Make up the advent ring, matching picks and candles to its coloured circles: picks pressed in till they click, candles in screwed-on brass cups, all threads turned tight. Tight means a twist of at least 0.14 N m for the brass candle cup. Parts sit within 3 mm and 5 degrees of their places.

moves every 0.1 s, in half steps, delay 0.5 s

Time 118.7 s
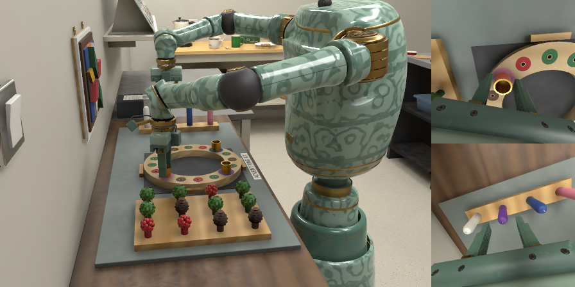C521 R457608636500600500600500508049e515539678 L467628526500600500505500600040e514554474

L502498500500390500500
L500498500500414500500
L500498500500458500500
hold
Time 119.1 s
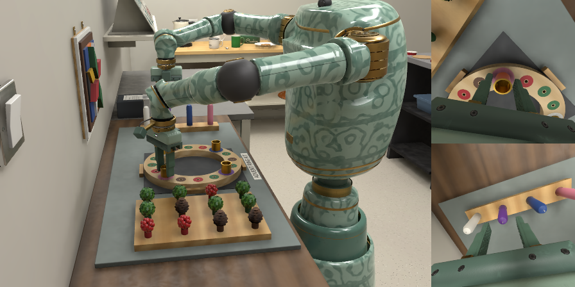C521 R457608636500600500600500508049e515539678 L467628526501600500430501572040e513550475

hold
L500500500500502500460
hold
hold
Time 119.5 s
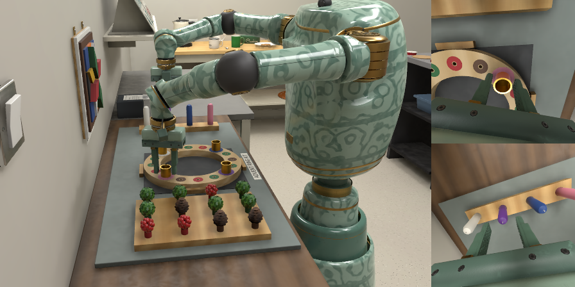C521 R457608636500600500600500508049e515539678 L467628526501600500401501511040e513546476

hold
L500498500500508500500
L502500500500548500500
L502500500500590500500
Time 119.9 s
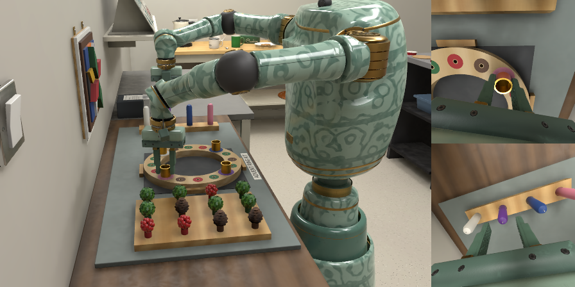C521 R457608636500600500600500508049e515539678 L467628526501600500400501510029e513546476

L502500500500608500500
L502500500500612500500
L502500500500610500500
L502500500500610500500e503514496
L502500500500610500500
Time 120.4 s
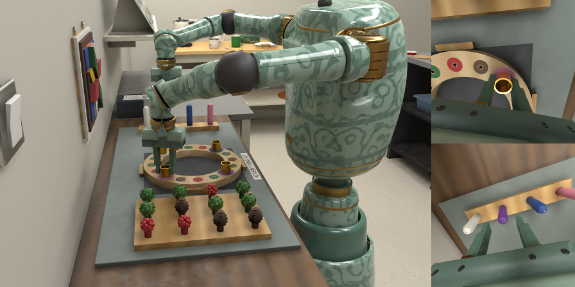C521 R457608636500600500600500508049e515539678 L467628526501600500403501525029e513547476

L502500500500610500500
L502500500500612500500
L502500500500612500500
L502500500500610500500
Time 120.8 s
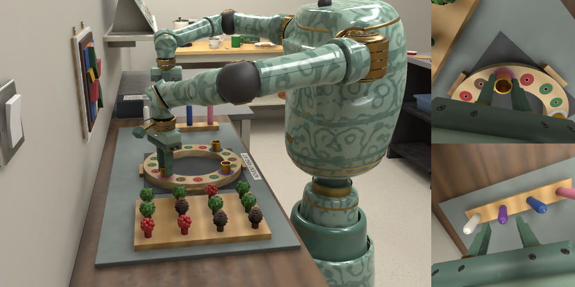C521 R457608636500600500600500508049e515539678 L467628526501600500452500587029e514551474

L502498500500610500500
L502498500500610500500
L502498502500610500500
L502498502500610500500
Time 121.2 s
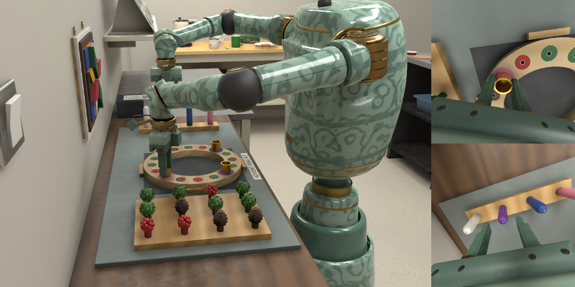C521 R457608636500600500600500508049e515539678 L467628526501600500532500595029e514555474

L502498502500610500500
L502498502500612500500
L502498502500612500500
L504498503500610500500
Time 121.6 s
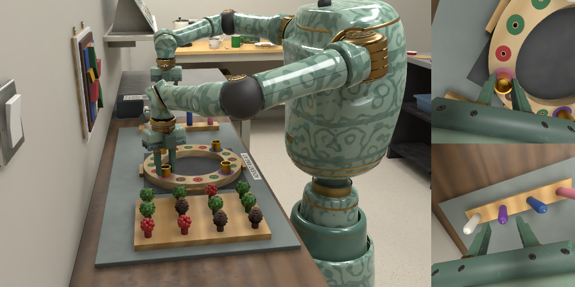C521 R457608636500600500600500508049e515539678 L467628526500600500591500541029e516559473

L504498503500610500500e502508502
L504498503500610500500
L504498503500610500500
L502498502500612500500
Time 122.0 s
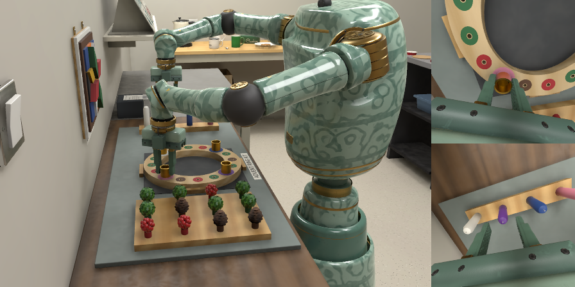C521 R457608636500600500600500508049e515539678 L467628526500600500592500461029e516563474

L502498502500612500500
L502498502500610500500
L504498503500610500500
L504498503500610500500
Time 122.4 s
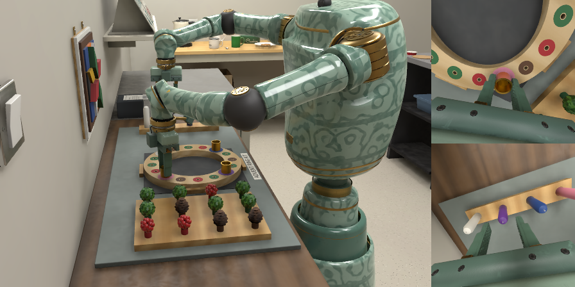C521 R457608636500600500600500508049e515539678 L467628526500600500534500406029e517565474

L502498502500604500500
L502498502500566500500
L502498502500524500500
hold
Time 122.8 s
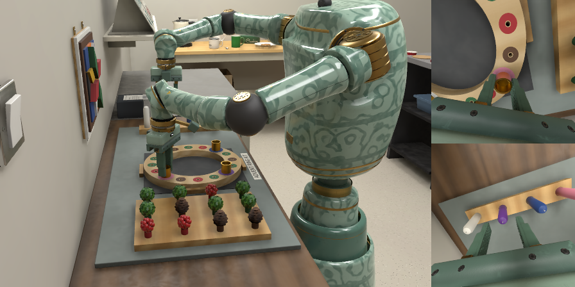C521 R457608636500600500600500508049e515539678 L467628526501600500453501412029e518569475

hold
L502498500500500500511
hold
hold
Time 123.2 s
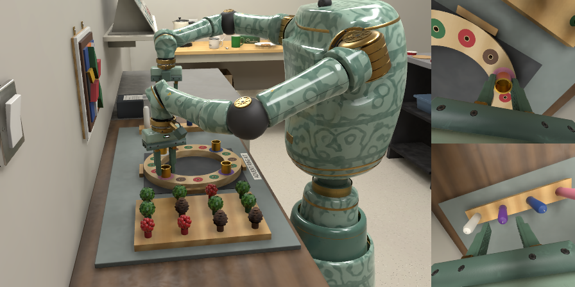C521 R457608636500600500600500508049e515539678 L467628526501600500408501461029e519571475

hold
hold
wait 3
L500500500500476500500
L500500500500434500500
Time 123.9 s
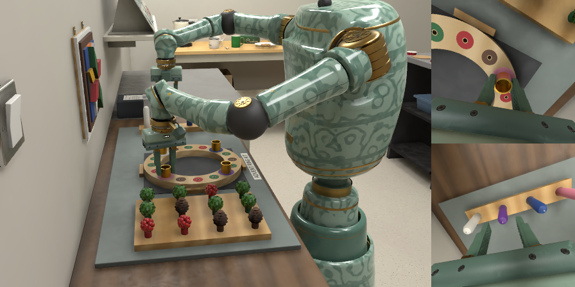C521 R457608636500600500600500508049e515539678 L467628526501600500407501463029e519571475

L500498500500404500500
L500498498500392500500
L500500498500390500500
L500498498500390500500
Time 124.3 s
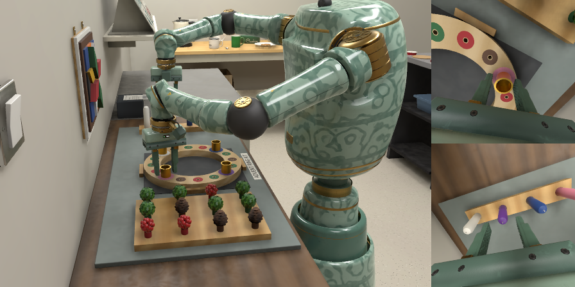C521 R457608636500600500600500508049e515539678 L467628526501600500408501461040e519571475

L502498500500390500500
L502498500500390500500e495480497
L500498500500390500500
L500498498500390500500
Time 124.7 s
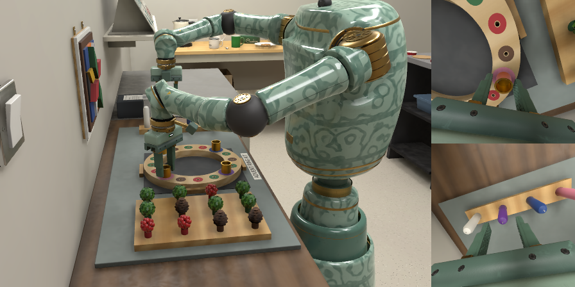C521 R457608636500600500600500508049e515539678 L467628526501600501455501410040e518569475

L502500498500388498500
L502498500500388498500
L502498500498390500500
L500498500498390500500
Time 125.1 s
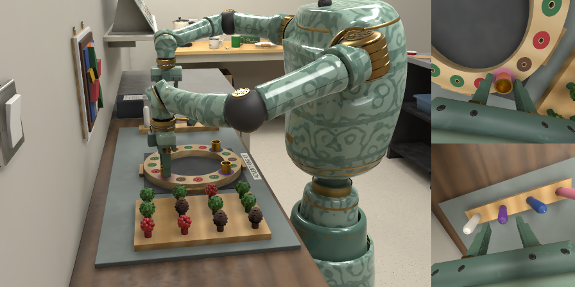C521 R457608636500600500600500508049e515539678 L467628526500600500535500406040e517566474

L500500500500390500500
L500500500500390500500
L502498500500390500500
L502498500500390500500e494476499
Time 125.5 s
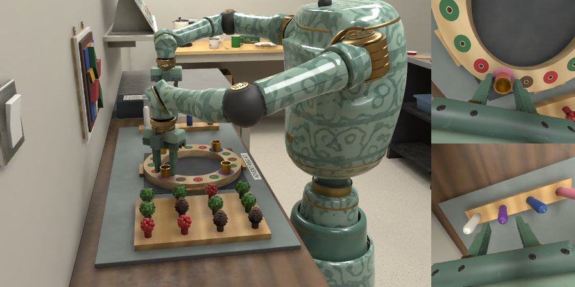C521 R457608636500600500600500508049e515539678 L467628526501600501593499463040e517563474

L500498500500390500500
L500498500500390500500
L502498500500390500500
L502498500500390500500
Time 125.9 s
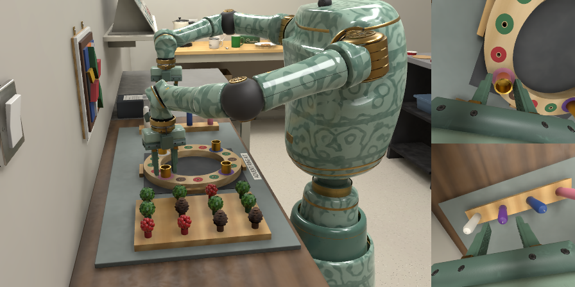C521 R457608636500600500600500508049e515539678 L467628526501600500590499543040e516560474

L502500500500390500500
L500498500500390500500
L500498500500390500500
L502498500500390500500
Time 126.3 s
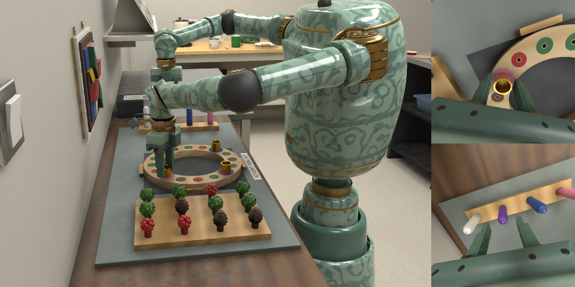C521 R457608636500600500600500508049e515539678 L467628526501600500529500596040e514555474

L502498498500390500500
L500498498500390500500
L500498500500414500500e496478507
L500500500500458500500
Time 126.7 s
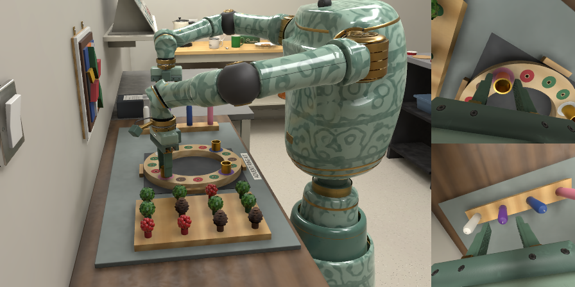C521 R457608636500600500600500508049e515539678 L467628526501600500450501586040e514552475

hold
L502500500
hold
L502498500500500502460
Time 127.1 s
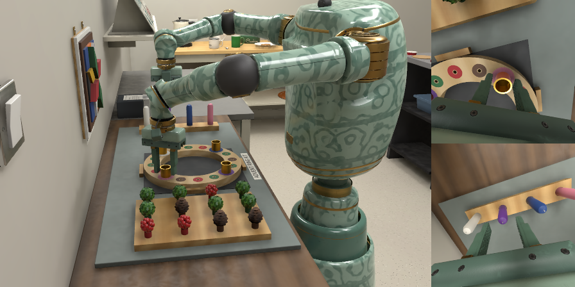C521 R457608636500600500600500508049e515539678 L467628526501600500403501524040e513547476

hold
L500498500500500500500
hold
L500498500500526500500
L502498500500572500500
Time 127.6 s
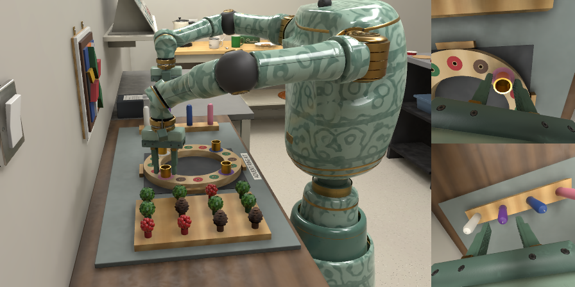C521 R457608636500600500600500508049e515539678 L467628526501600500401501514040e513546476

L502498500500602500500
L502498500500610500500
L502498500500610500500
L502498500500610500500
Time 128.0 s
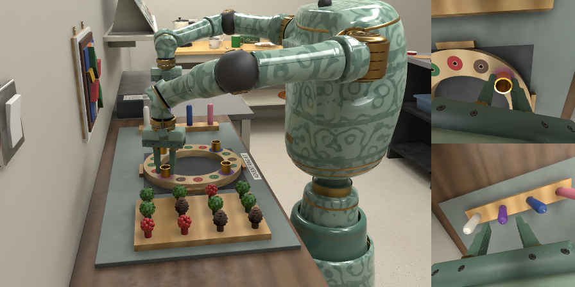C521 R457608636500600500600500508049e515539678 L467628526501600500401501516029e513546476

L502498500500610500500
L500498500500612500500
L500498500500612500500
L502498500500610500500
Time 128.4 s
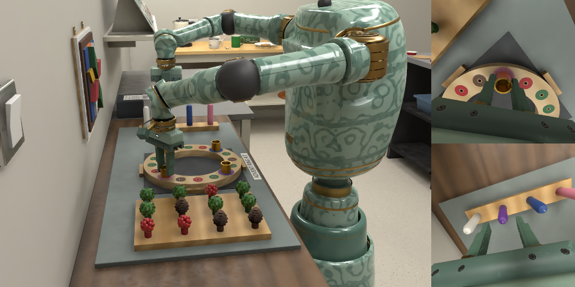C521 R457608636500600500600500508049e515539678 L467628526500600500437500578029e513550475

L502498500500610500500
L502498500500610500500e502510500
L502498500500610500500
L502498502500610500500
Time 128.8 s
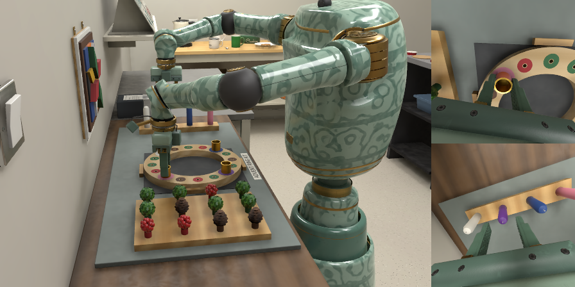C521 R457608636500600500600500508049e515539678 L467628526500600500515500599029e514554474

L502498502500610500500
L502498502500612500500
L502498500500612500500
L502498500500610500500
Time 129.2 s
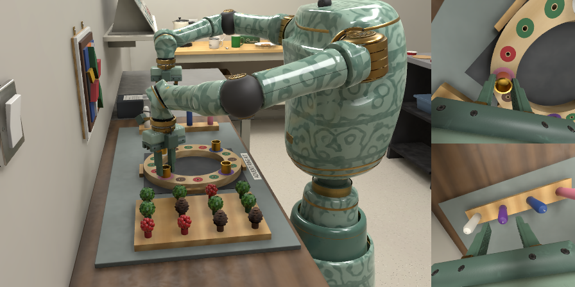C521 R457608636500600500600500508049e515539678 L467628526500600500583500556029e515558473

L502498500500610500500
L504498501500610500500
L504498501500610500500
L502498500500612500500
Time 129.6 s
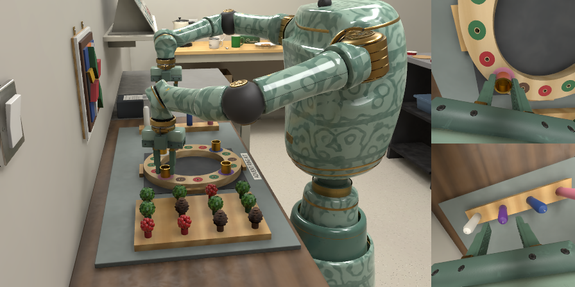C521 R457608636500600500600500508049e515539678 L467628526501600500597499477029e516561474

L502498500500612500500
L502498500500610500500
L502498500500610500500
L502498500500610500500
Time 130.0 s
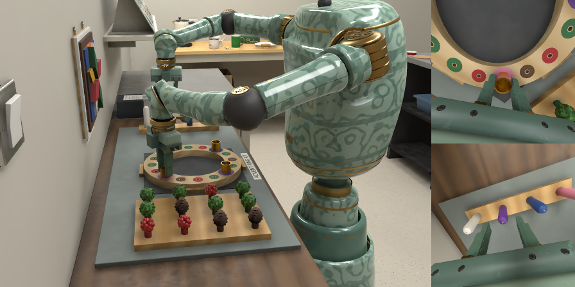C521 R457608636500600500600500508049e515539678 L467628526501600500549500413029e517565474

L502498500500610500500
L502498500502612500500
L502498500500588500500
L502498500500544500500
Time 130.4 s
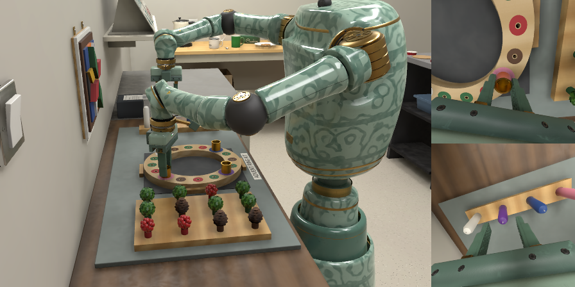C521 R457608636500600500600500508049e515539678 L467628526501600500469500405029e518568475

hold
hold
L502498500500502500519
hold
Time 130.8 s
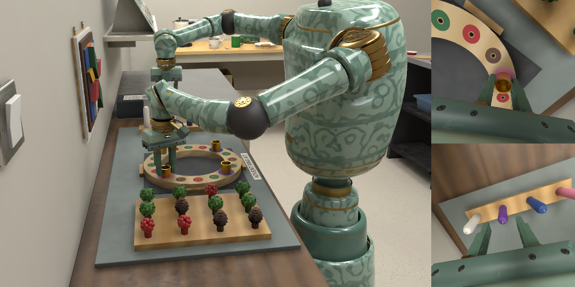C521 R457608636500600500600500508049e515539678 L467628526501600500410501456029e519571475

hold
hold
L500496500
L500476500500494500500e495480493
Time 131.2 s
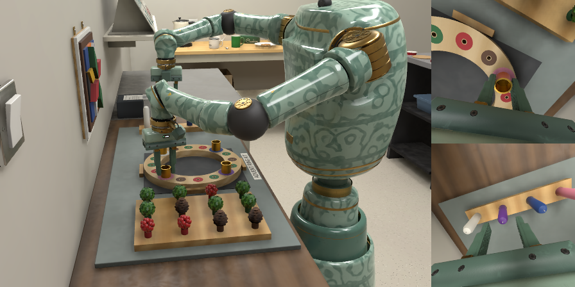C521 R457608636500600500600500508049e515539678 L467628526501600500406501465031e519572475

L503454496500486500500
L512446472500484500500
L522450445500484500500
L528464426502482500500
L530476418502476498500
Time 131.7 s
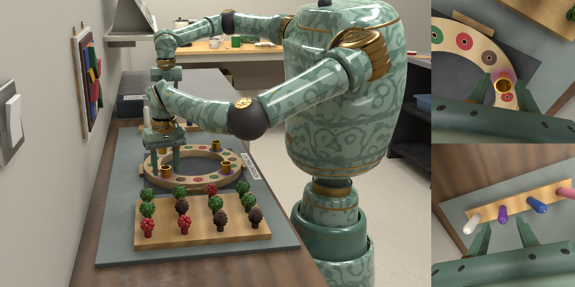C521 R457608636500600500600500508049e515539678 L467628526501600500406501466048e519571475

L532482415500474498500
L532486415498474498500
L531500421498472500500
L527522430500474500500
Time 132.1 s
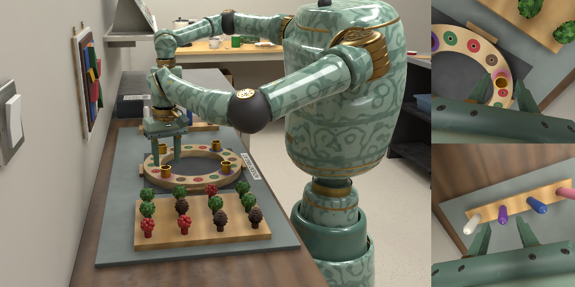C521 R457608636500600500600500508049e515539678 L469618520500600500410500456048e520565468

L516548454500480498500
L507566479500484498500
L501566494
L502552498
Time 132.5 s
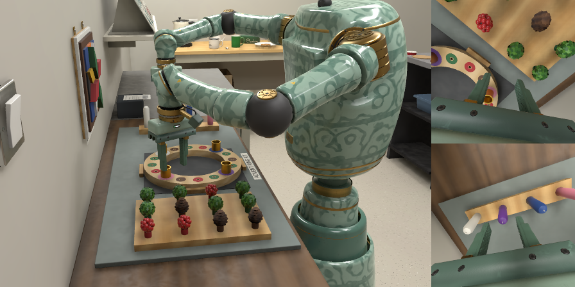C521 R457608636500600500600500508049e515539678 L475613503501600501420501441048e528561453

L502528500
hold
hold
hold
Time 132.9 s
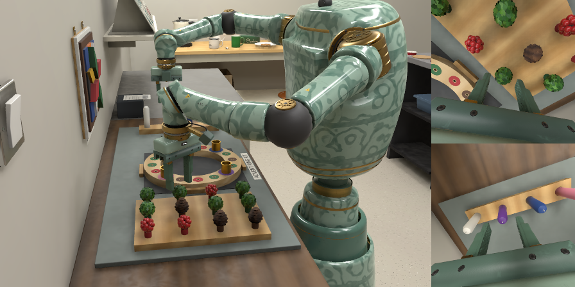C521 R457608636500600500600500508049e515539678 L479623492501600501430502428048e536565447

hold
L500498498500500502460
L500500500500500500460
L502500500500500500460
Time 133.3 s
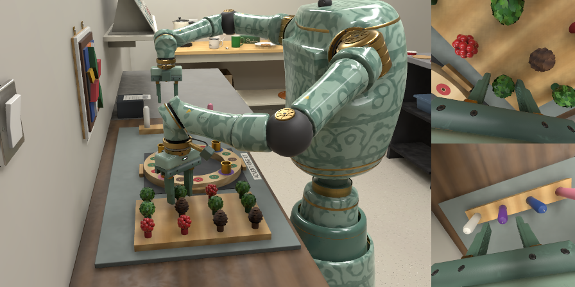C521 R457608636500600500600500508049e515539678 L479630492501600501431501428048e536569448

L502500500500500500490
L500494500500500500490
L500466500500500500490
L501438506
L502436539
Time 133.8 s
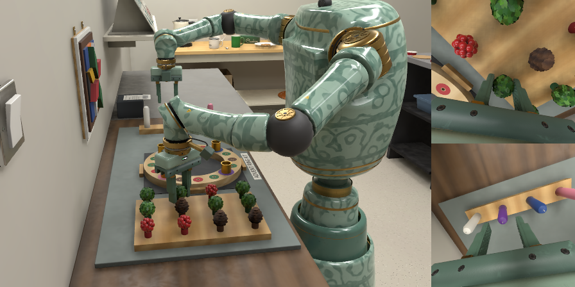C521 R457608636500600500600500508049e515539678 L479630492501600501431501428034e537569448

L503452574
L502470597
L500484604
L500492606
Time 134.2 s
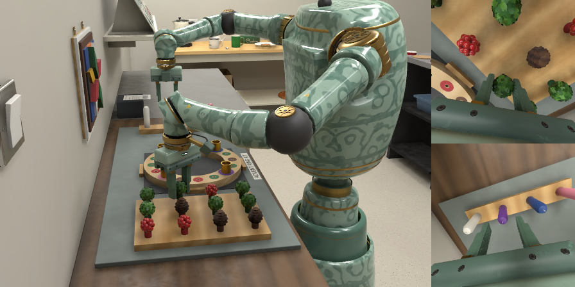C521 R457608636500600500600500508049e515539678 L479625492500600501431501428034e536568447

L500496606
L502498607500502500500
L502500607
L502500607
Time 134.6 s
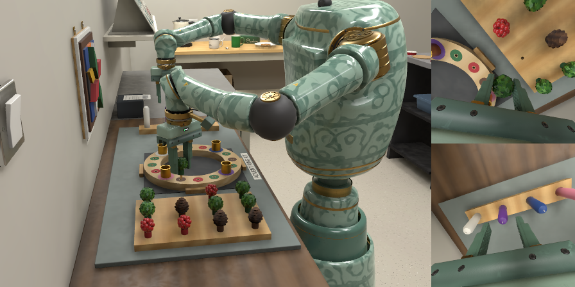C521 R457608636500600500600500508049e515539678 L479616509501600500431501428034e529563453

L500502606
L500502606
L502502607
L502504607
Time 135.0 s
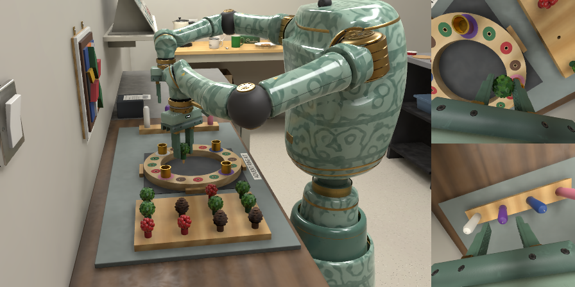C521 R457608636500600500600500508049e515539678 L479615532501600500430501428034e519562468

L500506604502502502500
L502508598
L500512586
L501522551
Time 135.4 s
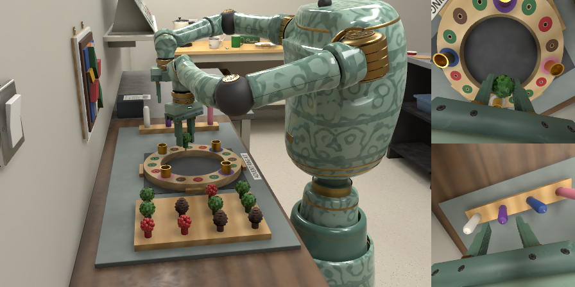C521 R457608636500600500600500508049e515539678 L479616555501600500430501428034e512562487

L501526516
L500518498
hold
hold
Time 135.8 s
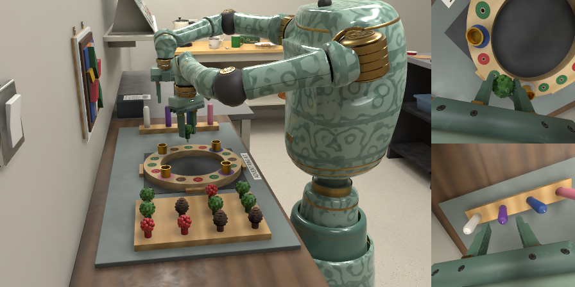C521 R457608636500600500600500508049e515539678 L480617577501600500430501429034e511562509

hold
L500506498500502500500
L499516496500504500500
L498524498
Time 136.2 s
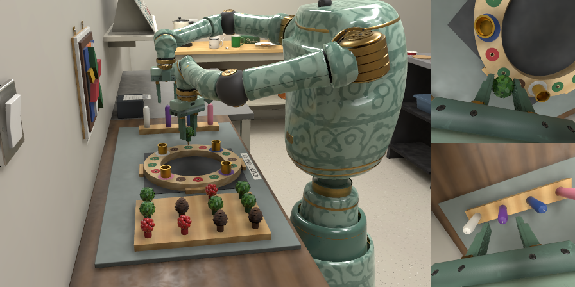C521 R457608636500600500600500508049e515539678 L480622581500600500430501429034e513564516

L500526500
L502526500
L502524498
L502518498
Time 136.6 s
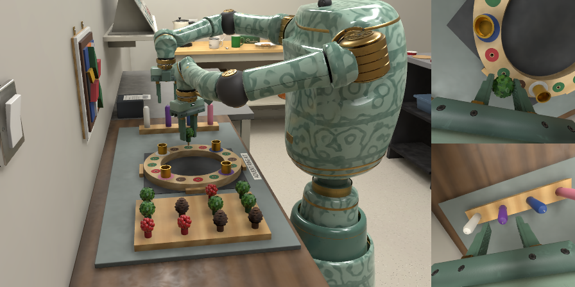C521 R457608636500600500600500508049e515539678 L480623581501600500429501430034e513564516

L500516498
L500506498
L500498498
L500496498
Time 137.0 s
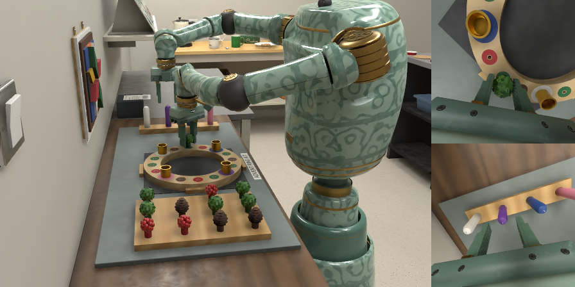C521 R457608636500600500600500508049e515539678 L480627581500600500428500430034e514567517

hold
hold
hold
L502496498500500498514
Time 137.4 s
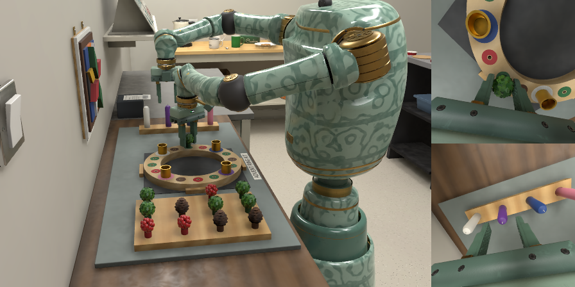C521 R457608636500600500600500508049e515539678 L480627581500600501428500430034e514567517

hold
hold
L500498500
L500492500
L502460500
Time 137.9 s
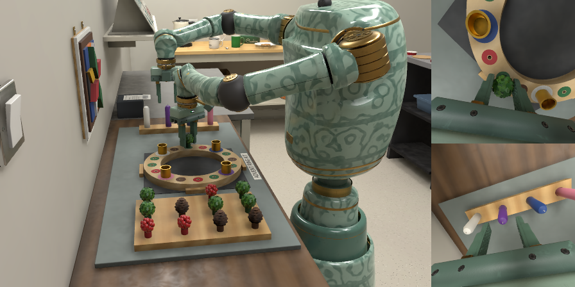C521 R457608636500600500600500508049e515539678 L480627581500600500429500430037e514567517

L503426496
L508414473
L514424444
L520444416500498500500
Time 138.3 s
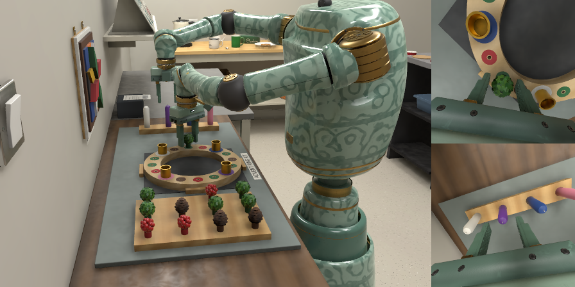C521 R457608636500600500600500508049e515539678 L479627581501600501429501430048e514567516

L523466401498496500500
L525480393498496498500
L527490393498496498500
L527492391498496498500
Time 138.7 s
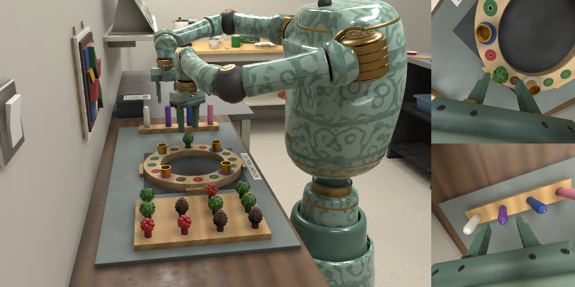C521 R457608637500600500600500508049e515539678 L481612577500600501428501430048e511561512

L527494389498496498500
L525494391
L527494391500496498500
L527496391
